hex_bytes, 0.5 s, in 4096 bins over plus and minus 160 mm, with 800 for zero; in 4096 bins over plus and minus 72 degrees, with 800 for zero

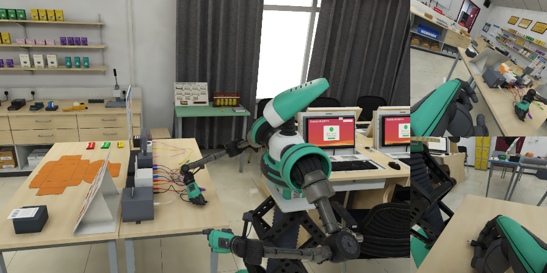R 26 937 1432, 51 86 4, 8 0 -100, 0, tips 17 35 106, 19 56 108, 6 44 65, -10 40 58, -21 40 53. L 69 718 921, 0 40 92, 100 -1 1, 14, tips 17 -27 107, 17 -67 108, 7 -43 75, -10 -41 66, -22 -39 60. Base. Camera 934, 1 35 94, 100 -3 0

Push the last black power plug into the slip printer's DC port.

86B8296EB7C37FF869FFF80080080080080080080180D7ED800800800800800800800800800800800800DB1800800800800800800800800800800800800800800800800800800
